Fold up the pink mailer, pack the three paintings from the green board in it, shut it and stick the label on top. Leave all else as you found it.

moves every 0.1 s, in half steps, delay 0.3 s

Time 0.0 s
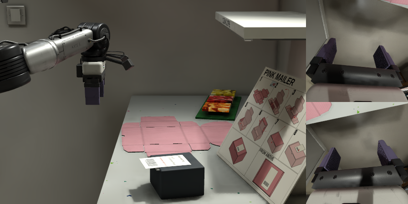C513 R460577606500600500499500400094e416543537 L449589717500600500499500400094e408554787

hold
B505500500
B517500500
B532500500
B545499500
B554499500
B556499500
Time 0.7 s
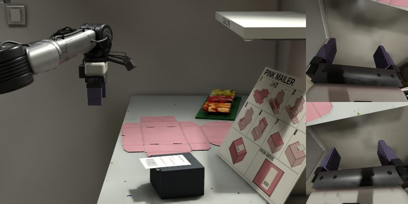C513 R465577606500600500499500400094e423543537 L455590717500600500499500400094e415554787

B551499500
B541500500
B527500500
B511500500
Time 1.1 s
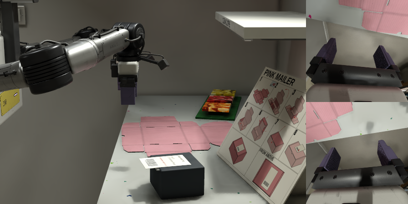C513 R487577605500600500499500400094e441543536 L477589716500600500499500400094e433554786

hold
hold
hold
hold
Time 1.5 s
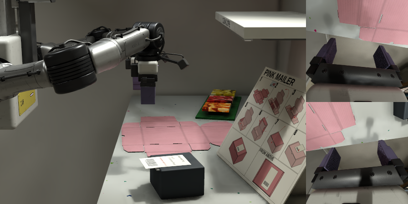C513 R497577605500600500499500400094e454543536 L487589716500600500499500400094e446554786

hold
hold
hold
R527522521500498500480 L531514495500498500480
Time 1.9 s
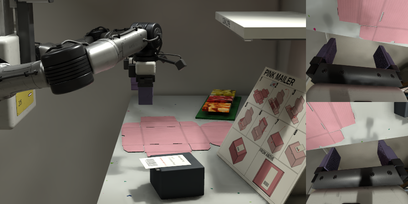C513 R496577605500600500499500400094e453543536 L486589716500600500499500400094e445554786

R554544541503498501500 L562530492497498499500
R567556551503496501500 L576536489497498499500
R565554552504496498500 L575534490497496499500
R563556551 L572536489497496499500
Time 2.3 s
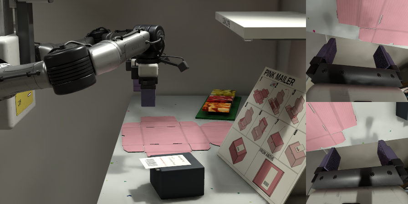C513 R501582609500600501500501400090e457545541 L492593715500600499500499400094e448555783

R564554550502498499500 L574538488497496499500
R565554552504496498500e536524565 L574536488497498499500e538512463
R564554550504496498500 L574536488497498499500e533508461
R564554548504496498500 L570538490497496499500
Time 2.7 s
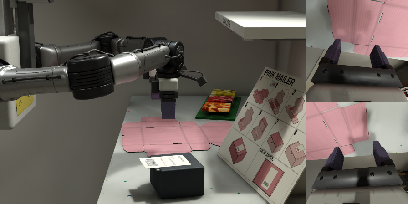C513 R513592618500600502502502400074e464550550 L506599713500600498502498400074e453558778

R559558548 L566540490497496499500
R552560542502498499500 L558544491497496499500
R547564536502496499500 L551550492497498497500
R537568529504496500500 L541556494497498497500
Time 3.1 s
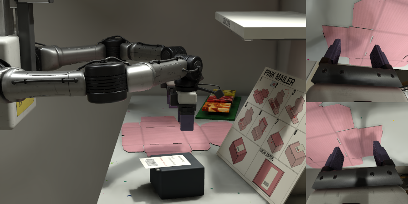C513 R529605630499600505505505400074e473558568 L523608710499600495505496400074e462563767

R528568522 L531556495497496499500
R517544512 L516536497
Re502504510 L505514498
hold
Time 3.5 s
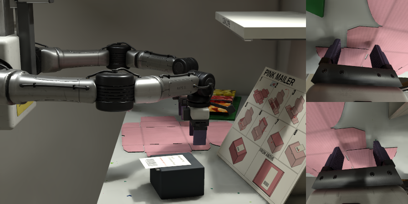C513 R536618636499600507507507400074e476565577 L531618709500600493507493400074e466567762

hold
R499504503502498499500 L500504496
R501508506 L502506490
R501506508 L501506488
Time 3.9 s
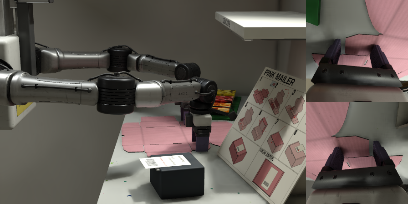C513 R538621637499600507507507400074e476567581 L532621709500600493508493401074e467570760

R501502508 L500502491
R500502513 L500502491
R500500513 L501500488
R498496510 L499496489
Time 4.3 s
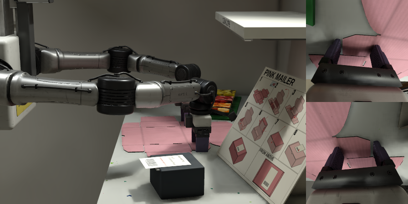C513 R538622638499600507507507401074e476568581 L533622707500600493508493401074e467570759

R499490507 L499490494497502499500
R498480510 L501480493
R499474512 L502472490
R498472514 L500470487
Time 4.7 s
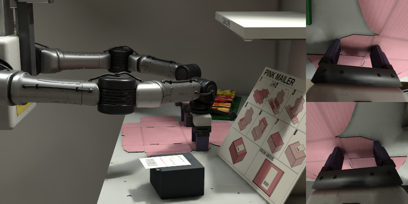C513 R538622639499600507507507400075e477568583 L533622706500600494508494400075e468570758

R497472517 L501470484
R496472520504500500500 L500472480496500500500e504482494
R497474517508500499500 L501476482491500500500
R498486496504498500500 L498488505496502500500
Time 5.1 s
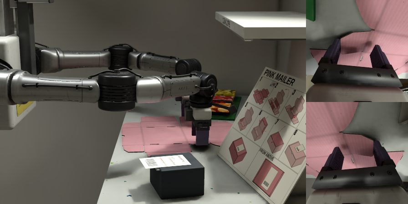C513 R538615640499600507507507400075e477565583 L533615705501600494507494400075e468567758

R498500466498498501500 L493500534503502501500
R486504436 L477502561
R471502421 L459500574
R455504421 L443504572
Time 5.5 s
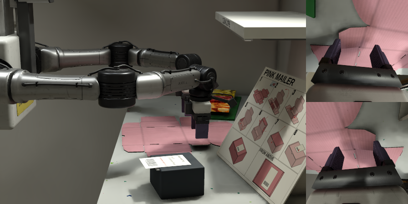C513 R538612640499600508508508401074e477563583 L533612705501600492507492401074e468565758

R446510430 L436510562
R437514439e466488415 L428516550e444502565
R432520447 L426520540e440498562
R434530462 L428530526
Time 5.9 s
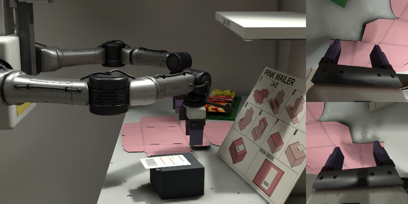C513 R531613625500600508508508401074e473564566 L523613720501600493507493400074e460566771

R442540478498500501500 L439538515
R465526492 L466526507
L490510502
hold
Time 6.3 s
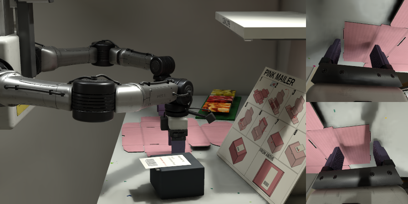C513 R517618615500600508508508401074e465564550 L508618727501600493507493400074e448567784

hold
R500506504 L502506495
R500512509 L502512490
R501510508 L504510489
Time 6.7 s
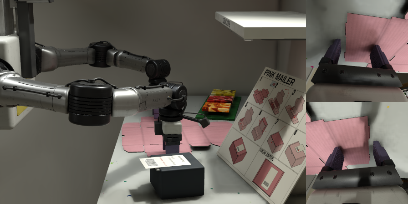C513 R514621614500600507508507401074e464566547 L506621728500600493507493400074e445568786

R501504506 L503502492
R501502511 L502502490
R500502513 L501500488
R500498509 L500496491
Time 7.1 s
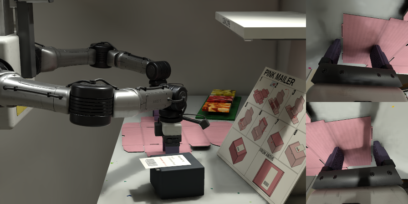C513 R514622615500600506508506401075e464566548 L506622726500600493507493400074e447569785

R498492505 L499492494500500500500
R499482507496500500500 L499484494506500499500
R500478509486500498500 L500478491513500500500
R500474513479500498500e518466534 L502472486521500502500e513488490
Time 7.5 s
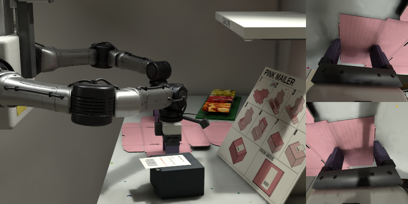C513 R514622617500600506508506400075e465566549 L506622725500600494507494400075e447569784

R500472520475500498500 L502472481525502502500e532478470
R498470525472500497500 L502472475528502503500e541472459
R498474529472498497500 L502474471529500502500
R496480539484498499500 L502480462518500501500
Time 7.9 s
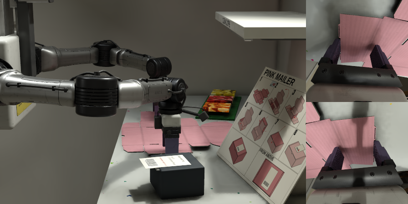C513 R514616618501600491507491401076e468560555 L506616723499600509507509401075e452565780

R496486548 L503486453
R493494558 L503494444
R493506552 L503506448493502499500
R497516497516498501507 L499516503484502499500
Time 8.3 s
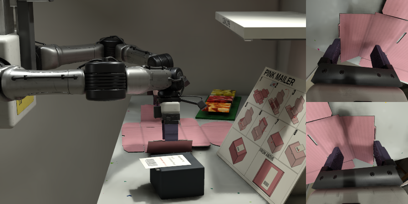C513 R514611623502597476507476403077e471555563 L507611718498597524508524403076e458561773

R495522441528498503500 L487524559475502498500
R461516439532498503500 L452516553471502498500
R420498473528500503500e457508410 L416496514471502498500e428502574
R408492500525500502500e462500432 L408492487472502497500
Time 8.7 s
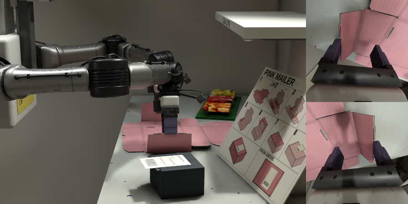C513 R514610624502599483507483402074e471556561 L507610718499598518508518402074e457562774

R413502517522500501500 L417502472477500497500
R427516529518500501500 L433516460482500499500
R445530538512500501500 L450530453487500501500
R466546546 L472546449494500501500
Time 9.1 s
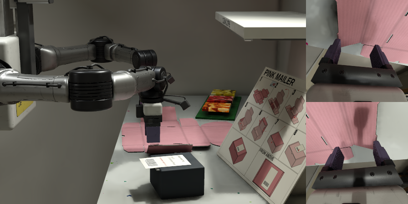C513 R498610621501600500508500400074e464557548 L491610718501600501507501400074e447563785

R481554550503500501500 L490554450
R492536535 L498536466498500501500
R499512512 L499512487
hold
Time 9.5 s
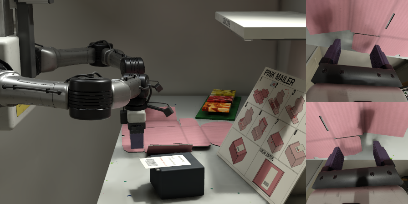C513 R487618630500600507508507401074e464562548 L482618708501600494507493400074e446567786

hold
R499506503 L500506496
R497512508 L500512491
R498510510 L499510489
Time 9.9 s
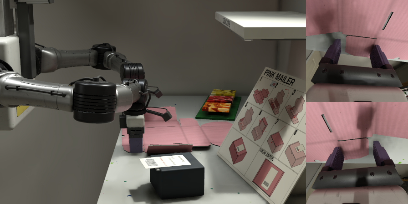C513 R487621633500600507508507401074e466565551 L481621705500600493507493400074e449570783

R500504509 L499504492
R499502512 L500502491
R498502514 L499500489e506494495
R498498510 L500496491
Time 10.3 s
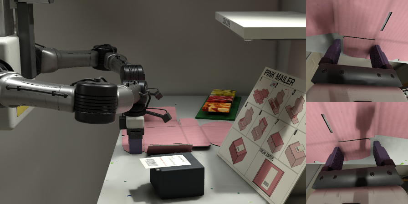C513 R487622634500600507508507401075e467566552 L482622703500600493507493400074e450571782

R498492505 L499490494
R499482507 L499482494
R498472510 L500474491
R499470512 L501472488
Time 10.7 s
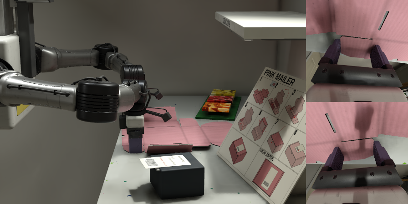C513 R486622635500600506508506400075e467566554 L482622702500600494507494400075e451570781

R498470514503500501500 L501470484
R498472519505500502500 L501472482493500499500
R499476516509500500500 L500476485
R499488494504500500500 L498488505
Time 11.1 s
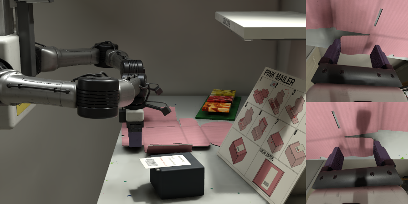C513 R486616636500600506507506400076e468563554 L482616701500600494507494400075e451568780

R500504471498498501500 L497502528502502499500
R501534469 L497534532
R502558479e494524487 L498558521e487514510
R500544491 L499546507e494518505
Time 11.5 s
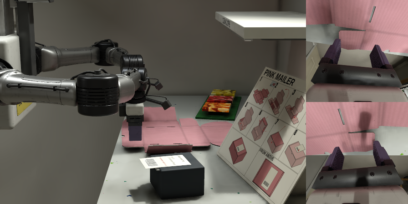C513 R486612636500600508507508401074e468561554 L482612701501600492507492401074e452566780

R501516497499500498500 L501514502500500500500e498510501
L501500502
hold
hold
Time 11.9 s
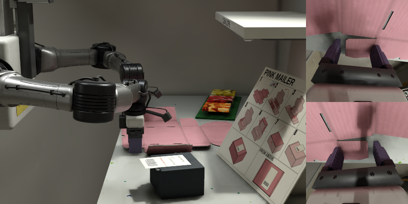C513 R486621633499600508508508401074e466565551 L481621705501600493506493400074e448569783

hold
hold
L499500498
hold
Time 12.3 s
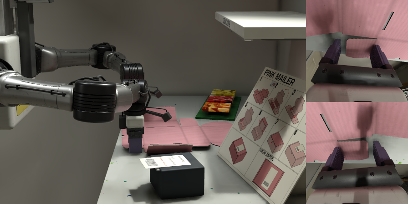C513 R486621633500600507508507401074e466565551 L481621705501600493506493400074e448569783

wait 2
R499504507 L501504493
R498508514 L500508485
R499506518 L501506482
R499498518 L501498484
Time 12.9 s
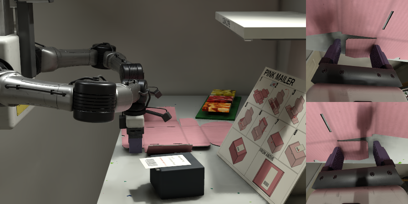C513 R487621633500600507508507401074e466565551 L481621705501600493507493400074e448569783

R499484516504500500500 L500484487496500500500
R498470514509500500485 L500468487491500500485
R496458515516500501500 L501458484487500500500
R498454519519500502471 L501454482481500498471
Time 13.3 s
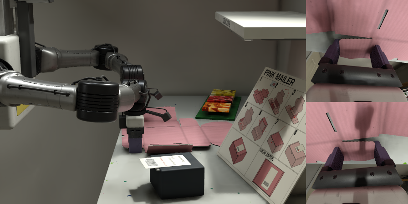C513 R486621636500600507508507401076e467565554 L481620702501600492507492401075e451570781

R497456528521500502500 L501456473477500497500
R498462538522500501500 L503462463478500499500
R495476551519500502500 L504476450482500499500
R494492560513500500500 L503492439487500500500e529502472
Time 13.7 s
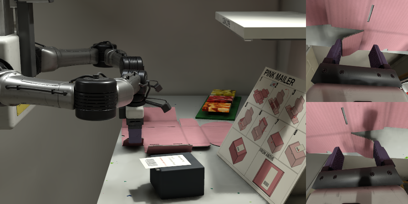C513 R486611640499598519507519402065e466563552 L482611698502598480507480402058e449568782

R496514559509498500500 L504512441491500500500e533506465
R497532552507500501500 L505532447495500498500
R496542535e511520530 L503544463
R496544520 L499544478
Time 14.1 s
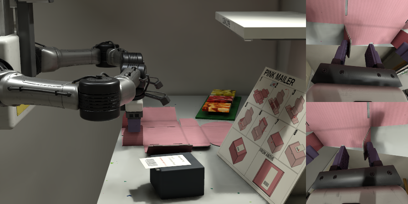C513 R485609652498595530508530405047e469565558 L482609686502595470507470405046e455568777

R498534510 L499532492
R501514502 L500514500
R508472488496500500500 L506472513503500501500
R518436476491500500528 L516438526507500501528
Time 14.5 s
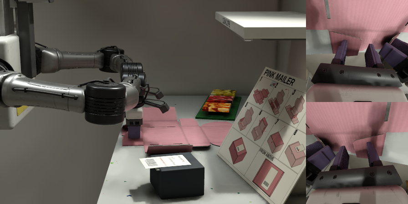C513 R485618657498595531507531405046e471570562 L483617680503595469507469405046e458573773

R546436475488500499500 L541436532512500501500
R571458477488500499500 L566458534513500500500
R585480474488498499500 L582480535513500500500
R591496472488498499500e507484521 L586496540512500501500
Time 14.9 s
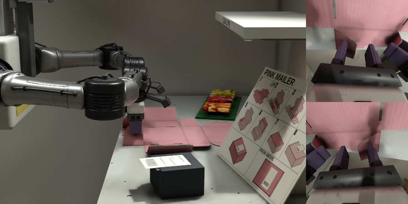C513 R487610654498596527507527404046e471566562 L485610684502596473507472404046e457569774

R593508468488500499500 L587510546511500499500
R593518464488502499500 L587518551511500499500e511494486
R590524461488500499500 L585522551511500499500
R590524461490500498500 L583522552511500499500
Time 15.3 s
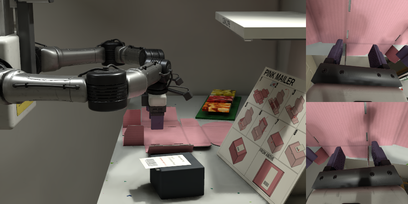C513 R506606648498598519508519402071e472561565 L502606692501598481507481402069e460565771

R589526464490500498500 L581528549511500499500
R583532469490500498500 L577534544509500500500
R563546480e510514542 L560546530506500499500
R542556492497500497500e507522534 L541554517
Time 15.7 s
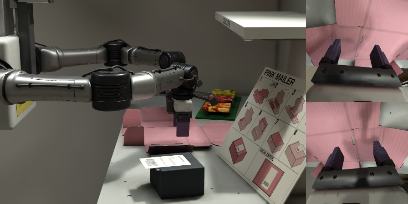C513 R525611640499599511507511401074e474562570 L521610703501599489507489401074e463565767

R521540497 L520540504502500499500
L506518499
hold
hold
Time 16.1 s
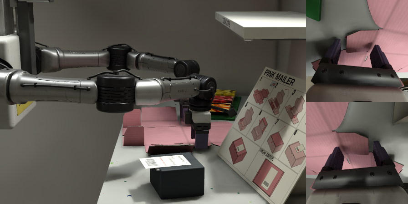C513 R537620636499600507508507401074e476566579 L532620709500600492507492401074e466568761

R501504508 L503504492
R504510514 L505508482
R503506516 L506506480
R500498515 L503498483
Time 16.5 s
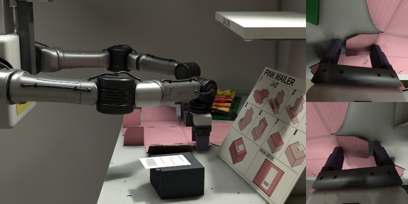C513 R538621636500600507508507401074e476567580 L533621708500600493507493401074e467569760

R500484513504500500500 L500484487497500499500
R498470514509500500485 L500470487491500500485
R497458517514500502500 L501460484486500498500
R497454521519498502471 L500454480481500498471
